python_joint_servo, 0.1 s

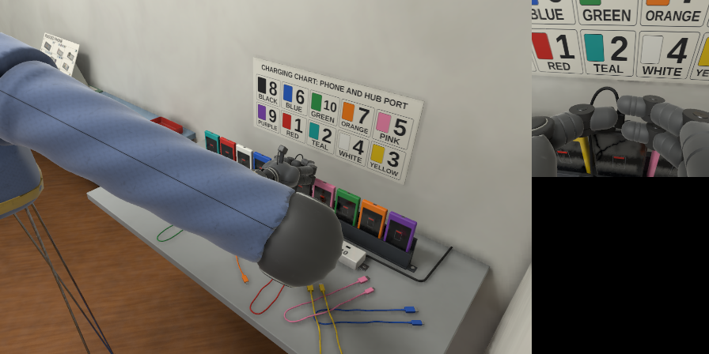R joints 54 59 -100 112 38 -36 155, 838 -277 1035, 95 19 -26, 18 -98 -5, 1, tips 0 -15 160, 15 6 161, -15 13 161. Torso joints 910. Base. Camera 39 -950 1661, 58 61 -54, 73 -69 1
arm.servo_j([0.951, 1.031, -1.747, 1.946, 0.658, -0.628, 2.707])
arm.gripper.move(0.001)
arm.move_thumb(0.000, -0.015, 0.160)
arm.move_index(0.015, 0.006, 0.161)
arm.move_middle(-0.015, 0.013, 0.161)
torso.move(0.910)
base.move(0.000, 0.000, 0.000)

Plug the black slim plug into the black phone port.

arm.servo_j([0.938, 1.020, -1.747, 1.927, 0.666, -0.617, 2.706])
arm.gripper.move(0.000)
arm.move_thumb(0.000, 0.008, 0.143)
arm.move_index(0.015, -0.013, 0.148)
arm.move_middle(-0.015, -0.009, 0.148)
